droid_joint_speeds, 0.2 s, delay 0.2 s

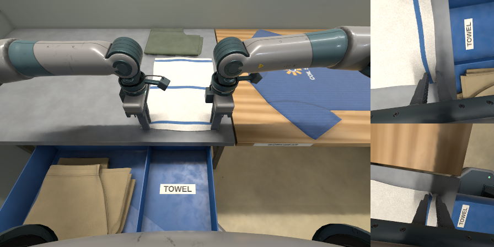R joints 91 32 -96 124 -93 85 2, 472 -103 795, 0 1 -100, -100 0 0, 20. L joints 86 37 -90 126 86 -90 -1, 472 136 795, 0 0 -100, -100 0 0, 20. Torso joints 568. Base. Head 0 54. Camera 125 0 1283, 58 0 -82, 0 -100 0

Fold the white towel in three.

[0.01, -0.03, -0.01, -0.03, 0.01, 0.03, 0.00, 0.88, 0.01, 0.01, -0.01, -0.01, 0.01, 0.02, 0.02, 0.89, -0.001, 0.000, 0.000, 0.00, 0.00, 0.00]
